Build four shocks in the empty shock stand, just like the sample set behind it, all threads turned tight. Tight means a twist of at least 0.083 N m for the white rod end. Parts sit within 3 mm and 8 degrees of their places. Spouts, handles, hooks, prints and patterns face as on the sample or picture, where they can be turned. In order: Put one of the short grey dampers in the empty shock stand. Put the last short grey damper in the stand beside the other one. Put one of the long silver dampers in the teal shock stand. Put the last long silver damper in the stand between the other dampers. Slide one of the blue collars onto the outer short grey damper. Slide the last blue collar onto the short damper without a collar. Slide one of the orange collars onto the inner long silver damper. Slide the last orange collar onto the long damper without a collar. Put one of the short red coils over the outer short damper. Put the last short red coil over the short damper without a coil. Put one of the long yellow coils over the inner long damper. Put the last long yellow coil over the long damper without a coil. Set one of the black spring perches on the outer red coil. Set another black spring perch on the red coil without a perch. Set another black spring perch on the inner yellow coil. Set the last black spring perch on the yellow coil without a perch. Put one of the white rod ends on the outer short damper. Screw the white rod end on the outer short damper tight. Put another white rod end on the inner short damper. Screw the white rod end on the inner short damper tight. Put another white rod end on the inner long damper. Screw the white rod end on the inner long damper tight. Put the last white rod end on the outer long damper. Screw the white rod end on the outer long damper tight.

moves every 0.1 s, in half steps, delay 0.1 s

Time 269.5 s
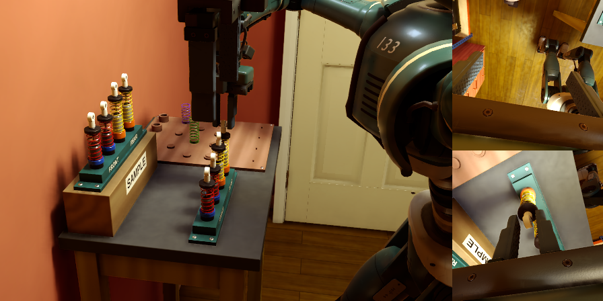C526 R500601494499600500595501470018e541539558 L499541368500600500519500598110e555512326

R500500500500576500500
R500500500500604500500
R500500500500614500500e501488498
R500500500499616502500
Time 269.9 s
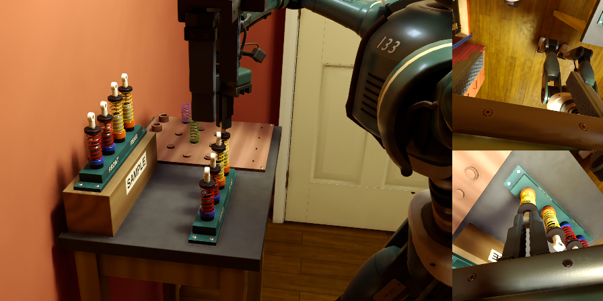C526 R501601495500600500565500424007e541538558 L499541368500600500519500598110e555512326

R500500500499616502500
R500500500499616502500
R498500499500616500500e502484496
R498500499500616500500
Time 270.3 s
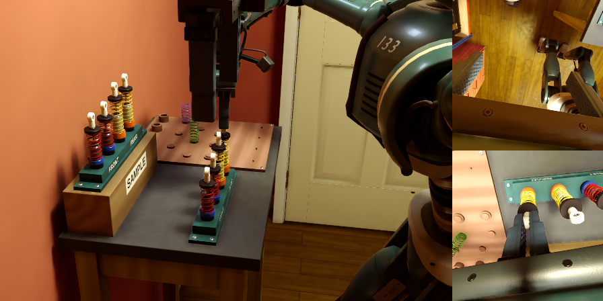C526 R501601494500600499488499401007e542536558 L499541368500600500519500598110e555512326

R499500502499618502500
R499500502499616502500
R499500502499616502500
R498500499502616501500e499482493
